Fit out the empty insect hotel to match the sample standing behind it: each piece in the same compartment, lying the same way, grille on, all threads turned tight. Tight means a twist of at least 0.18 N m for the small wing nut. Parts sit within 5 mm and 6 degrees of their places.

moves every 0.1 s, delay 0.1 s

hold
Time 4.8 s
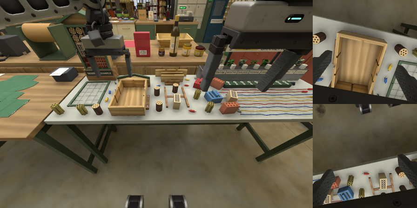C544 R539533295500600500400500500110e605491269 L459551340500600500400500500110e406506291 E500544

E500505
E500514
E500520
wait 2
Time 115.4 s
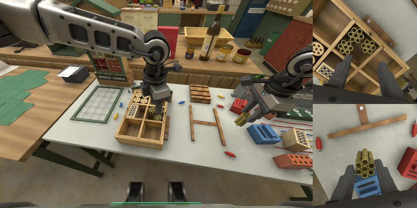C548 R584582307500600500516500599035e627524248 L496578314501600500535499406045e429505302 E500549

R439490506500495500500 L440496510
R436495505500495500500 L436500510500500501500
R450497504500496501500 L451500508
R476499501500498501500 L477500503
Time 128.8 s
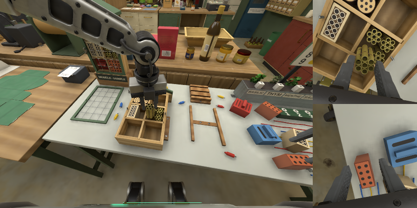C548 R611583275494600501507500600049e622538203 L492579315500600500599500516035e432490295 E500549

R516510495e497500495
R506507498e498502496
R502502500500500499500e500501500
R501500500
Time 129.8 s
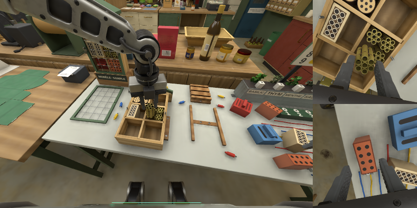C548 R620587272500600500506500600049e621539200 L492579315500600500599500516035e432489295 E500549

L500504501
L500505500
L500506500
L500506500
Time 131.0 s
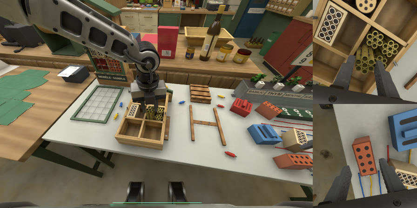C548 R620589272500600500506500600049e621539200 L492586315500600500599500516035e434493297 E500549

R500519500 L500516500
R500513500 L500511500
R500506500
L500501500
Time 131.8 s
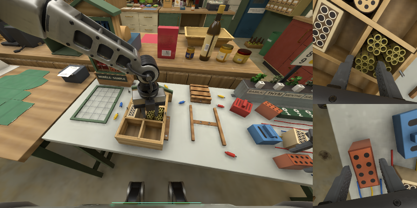C548 R620598272500600500506500600038e621538200 L492593315500600500599500516045e436496299 E500549

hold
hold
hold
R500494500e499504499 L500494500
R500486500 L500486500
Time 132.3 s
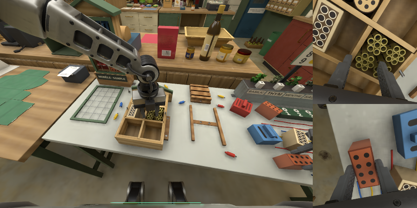C548 R620598272500600500506500600036e621538200 L492593315500600500599500516045e436496299 E500549

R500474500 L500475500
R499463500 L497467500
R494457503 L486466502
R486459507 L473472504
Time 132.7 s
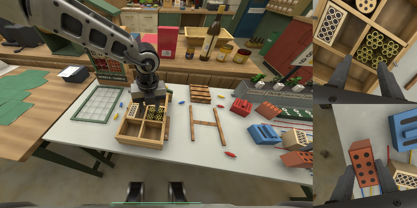C548 R620588272500600500506500600037e621538200 L492583315500600501599500516045e432492296 E500549

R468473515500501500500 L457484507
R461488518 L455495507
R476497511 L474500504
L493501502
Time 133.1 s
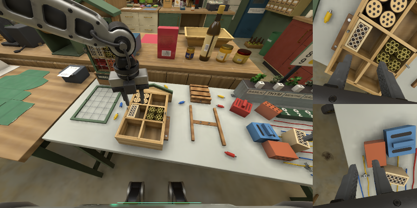C548 R609575277500600500507500600026e625535209 L476575318501600500599499516045e417489290 E500549

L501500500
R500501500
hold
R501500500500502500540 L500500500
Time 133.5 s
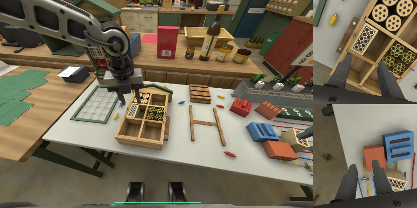C548 R607575278500600500507500600026e625535210 L474576318500600500599500516045e416490289 E500549

R503503500500508500540
R505507501500516500540
R507511502500528500524
R509513503500538500500e500499498
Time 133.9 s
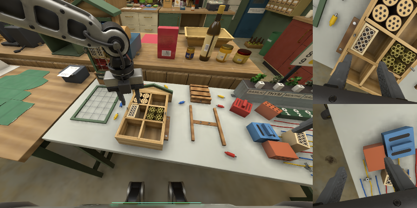C548 R608577278500600500519500598070e625535210 L474576318500600500599500516045e416490289 E500549

R509513503500542500500e500501498
R509512503500543500500e500501498
R508512503500544500500e500499499
R508513502500544499500e500500499
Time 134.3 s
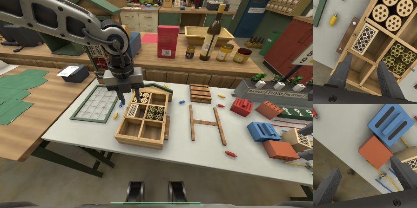C548 R612582280500600500572500570086e625533209 L475575318500600500599500516045e416489289 E500549

R509513502500543499500e500500499
R509514503500542500500e500502500
R508518503500537500500
R507523502500528500500
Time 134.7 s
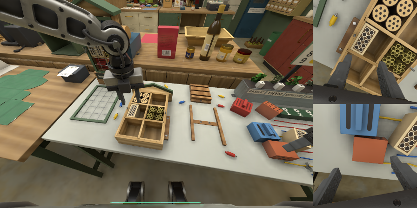C548 R616588281500600500599500512086e625534209 L474575318500600500599500516045e416489289 E500549

R504528501500515500500
R501530501501505499500
R500529500
R500524499
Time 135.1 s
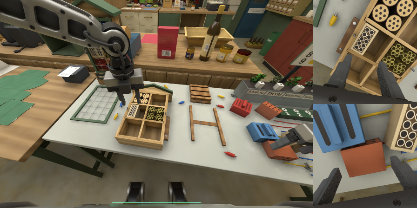C548 R617600281500600500599500485086e626534211 L474576318500600500599500516045e416490289 E500549

R500517500
R500511500e500504502
R500506500e500503501
R500502500500500500479
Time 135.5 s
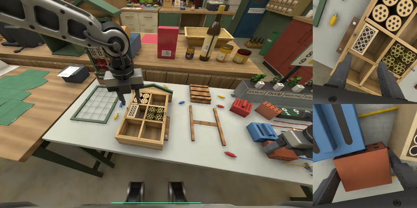C548 R617608281500600500599500485086e626534212 L475576318500600500599500516045e416490289 E500549

R500500500
hold
hold
hold
hold
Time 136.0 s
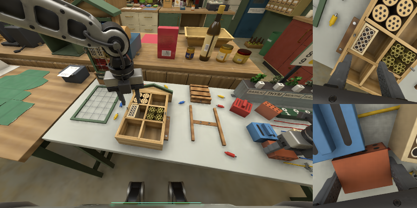C548 R617609281501600500599499485074e626533213 L474576318500600500599500516045e416490289 E500549

R500492500 L502498499500500500505
R500484500 L503497497
R500472500 L504496496
R499463500 L504496497500500499500
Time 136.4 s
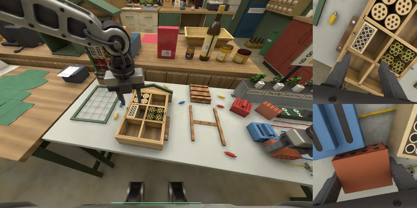C548 R617604281500600500599500486074e626533212 L475575317500600500599500516050e416489289 E500549

R497459500498503501500e499504500 L504496497501500496500
R492462501495507501500 L505496497501499494500
R479471505493510501500 L506496497501498492500
R465481508492511502500 L507497497501498491500
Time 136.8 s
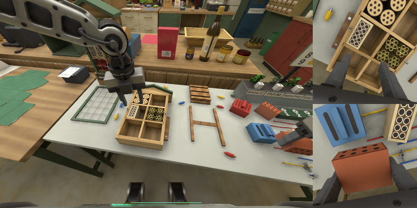C548 R615589282499600496598500479074e626535212 L478574316506600502598493517050e414489289 E500549

R457488509492512503500 L507496497502499491500
R455493510492512503500 L507495496502499491500
R454495510492512503500 L507495496501498491500
R454494510492513504500 L507495497501498491500
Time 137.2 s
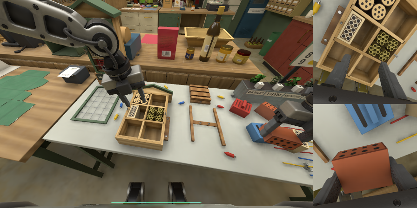C548 R596584286494599484592500462074e629531226 L481572314520598504596480519050e409490286 E500549

R454494510492514505500 L507495496502499491500
R454494511492514505500 L507495496502499491500
R453494511492514506500 L507495496502498491500
R453494511492514506500 L507495496502498491500
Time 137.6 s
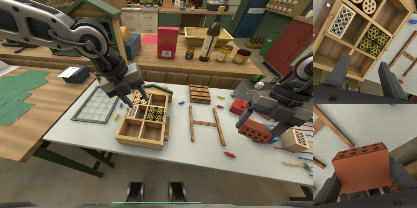C548 R576582290483595474583499444074e628528244 L484570313533594507592467520050e404492284 E500549

R454494511493514507500 L508494497502499491500
R454493512494514507500 L508494496502499491500
R453493512494515507500 L507494496502498491500
R453493512494514507500e488494527 L507494496502498491500
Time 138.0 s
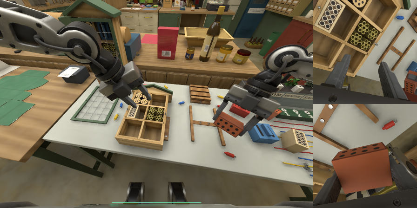C548 R556579295468590469569500428074e624527258 L487567311545589511586454521050e399494281 E500549

R453494512494514508500 L508494496502499491500e492506494
R453493514495514508500 L508493496502499491500e493502494
R453493513496513508500 L508493496503498491500
R454494513496513508500 L507493495503498491500
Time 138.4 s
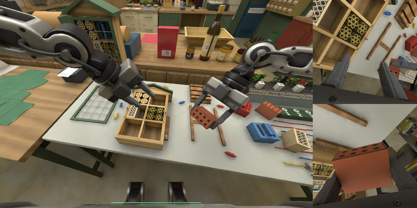C548 R535576300453583470553499415074e618524271 L491563309556582515579442521050e396495279 E500549

R454493514497513508500 L507493495502499492500
R454493514497512508500 L507494496502499493500
R455493514498511507500 L507495496501499494500
R459494513499509507500 L505495496501499495500
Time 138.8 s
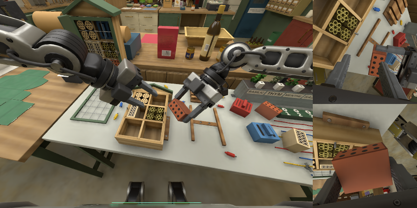C548 R515573305439575474538499407074e611525281 L494561308564574519571433521050e394495277 E500549

R469495510500507505500 L503496497501500496500
R481497507500505503500 L502498499501500498500
R491498505
hold
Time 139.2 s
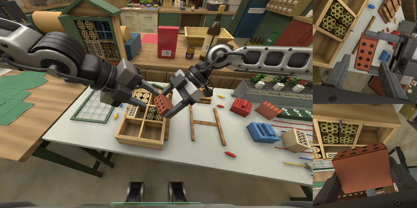C548 R503572309433571479529500404074e605525288 L495559307568571520568429520050e393495276 E500549

L500500500
hold
hold
L504504501
L508509503e509502511
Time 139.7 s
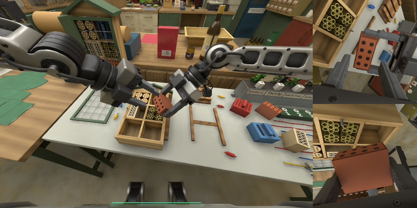C548 R503572309433571480529500404074e604525288 L495559307568571521568429520050e393495276 E500549

L512513505e512506517
L514515505e515506519
L513513503e514503515
L509509502e510502510
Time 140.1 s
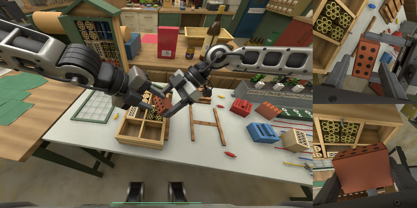C548 R503572309433571480529500404074e604525288 L501566308568571520568429520050e398497282 E500549

L505504501e505501505
hold
hold
L499499500500500500477
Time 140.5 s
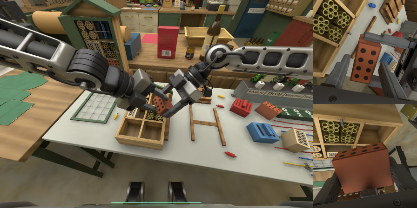C548 R503572309433571480529500404074e604525288 L502567309568571520568429520050e401497285 E500549

L499500500
hold
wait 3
R500500500500500501517
hold
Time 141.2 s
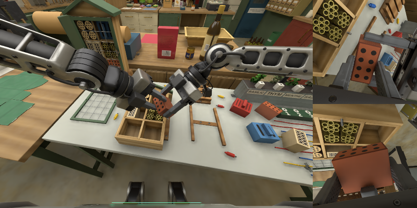C548 R503572309433571480529500404074e604525288 L502567309568571520568429520036e401497285 E500549

R500499500500500500500
L501499500500500499500
R503498500
R507494502
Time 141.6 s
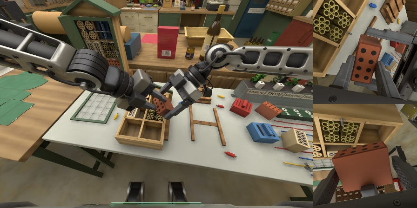C548 R503571309433571480529500404091e604525288 L502567309567571520568430521036e401497285 E500549

R512487504
R517481505
R519481505
R515485504
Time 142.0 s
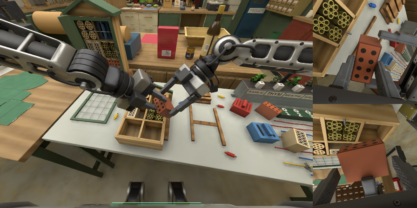C548 R508566311433571480529500404091e607523285 L502567309568571520568429521036e401497285 E500549

R509491503
R503496501 L499499500
hold
hold
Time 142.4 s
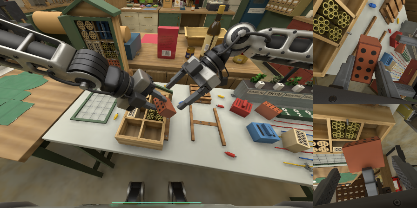C548 R512562312433571480529500404091e609522283 L502567309568571520568429521036e401497285 E500549

R500500500
R503501500 L500500499500503501500
R509502499500499500500 L499502497500507503500e498506502
R517504497500497498460 L498503496499513505500e493520505
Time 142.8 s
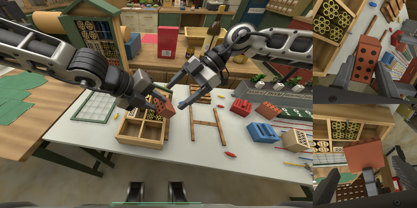C548 R513562312433571480529500404091e610522283 L502567309567572518569430518036e401497285 E500549

R524506496501493496460 L497504495499520507500e493529509
R530507495502490494460 L497503493499525509500e500526512
R542510494504487492479 L497503492501529511500
R554513492506483489500 L497503492502532512500
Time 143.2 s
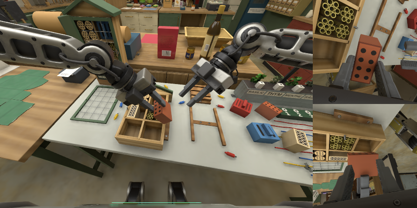C548 R525565310440576474540500408030e613523279 L501569306560580497580440496036e400506289 E500549

R560514491507480488500 L496503493503533512500
R562515492508479488500 L495503494505534511500
R563515492509478488500 L494504495507534510500
R563514493510477488500 L495504496508533510500
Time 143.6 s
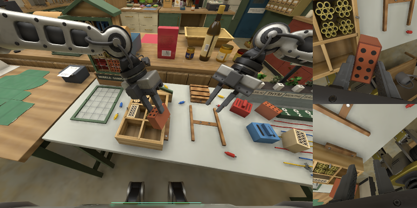C548 R551571306462587469565501424030e618524271 L499571303538590477576456453036e409509295 E500549

R563514494512476489500 L495504498509533510500
R563514494513476490500 L495503499510533508500
R562514494513477491500 L495503499512533506500e520492504
R561514495513478492500 L496503500512533505500e516490502
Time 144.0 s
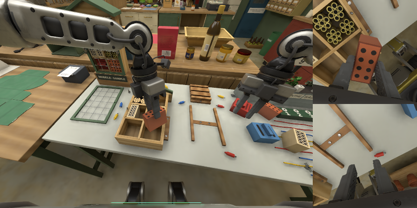C548 R578577304486596477587501451030e624526258 L497573302513597478547474416036e419508300 E500549

R560513496513479494500 L496504500512533504500
R558513496513480495500 L497504501513533503500
R550512496511483496500 L498506501512529501500
R540511497509487498500 L499508500509523500500
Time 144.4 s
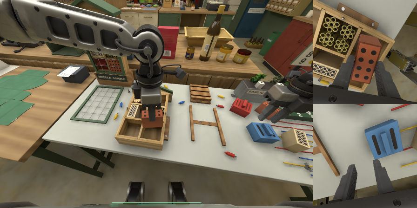C548 R603583302498600493598500479030e629529240 L495575303500600494502494400036e424505300 E500549

R527510499506492499500 L500510500504514499500
R515510499502496499500 L500511499
R506507499 L499507499500500500500
L500502500
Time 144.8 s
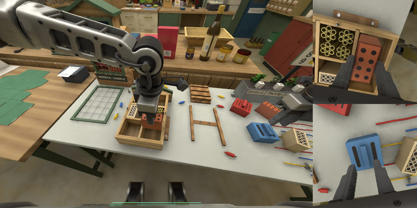C548 R613587301500600499599500490030e629530231 L495579302500600500484500401036e425506301 E500549

hold
hold
hold
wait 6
L499501501
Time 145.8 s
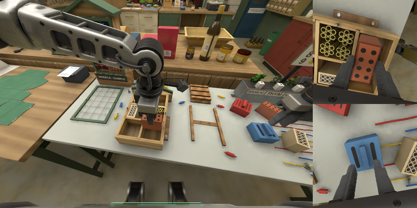C548 R613587301500600500599500489030e629530231 L495579302500600500485500401036e425506301 E500549

L499504501
L500505500
L501505499
L500505499
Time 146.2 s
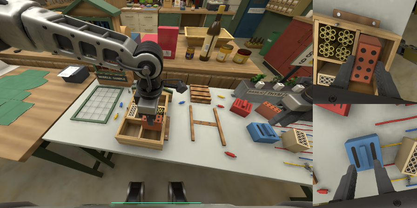C548 R613587301500600500599500489030e629530231 L495581303500600500485500401036e425507301 E500549

L500504500
L500502500501500500500
L500500500
hold
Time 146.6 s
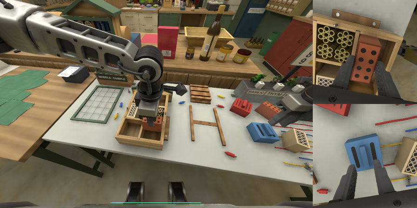C548 R613587301500600500599500489030e629530231 L495583302500600501485501401036e425508302 E500549

hold
R500506500 L500506501
R500513500 L500514501
R500521500 L500519501
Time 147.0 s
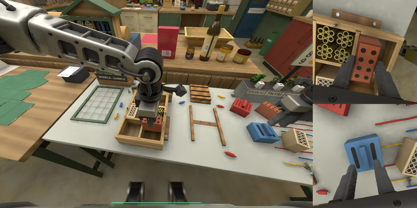C548 R613589301500600499599500489030e629530231 L495585303500600501485501401036e426509302 E500549

R500526500 L500519501e504508503
R500522500 L500515500e503505502
R500514500501500500500 L501509500e502502501
R500506500 L500504500e501503501
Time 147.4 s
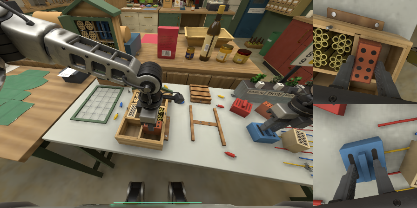C548 R613598301500600499599500489030e629530232 L495592303500600501485501401036e427512303 E500549

L500501500e500500500
hold
hold
hold
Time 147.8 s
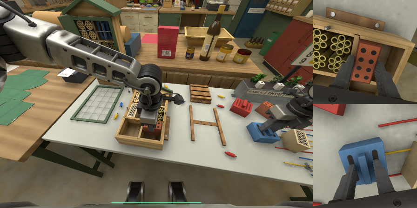C548 R613599301500600500599500489030e629530232 L495593303500600501485501401036e427512303 E500549

R500500500500500500477 L500499500500500500510
L500499500500500500509
hold
hold
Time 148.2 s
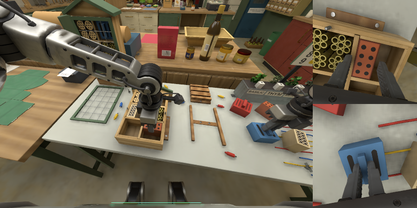C548 R613599301500600500599500489011e629530232 L495593303500600501485501401045e427512303 E500549

hold
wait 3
L500501500
hold
hold
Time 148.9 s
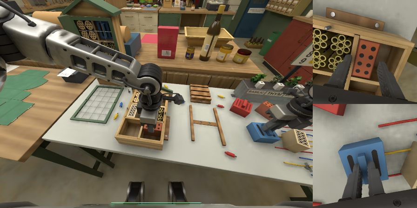C548 R613599301500600500599500489011e629530232 L495593303500600501485501401045e427512303 E500549

hold
R500495500 L500494500
R500488500 L500486500
R500475500 L500473500
R497466501 L497465500
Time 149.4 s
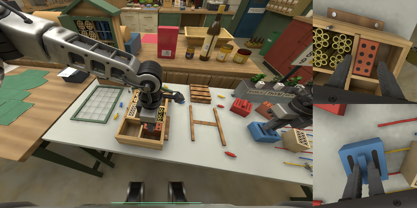C548 R613597301500600500599500489011e629530232 L495590303500600501485501401045e427511303 E500549

R484464505 L484467502
R470467510 L468475505
R456478516 L452486508
R446489519500501500500 L442495510
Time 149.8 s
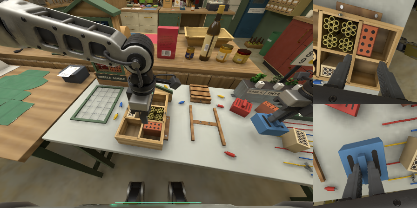C548 R607582303500600500599500489011e629529235 L488577304500600501485501401045e418505298 E500549

R441495520e492489547 L438500510e446506468
R440496520 L438501509
R441496521500501500500 L439501509
R441498520 L438501510
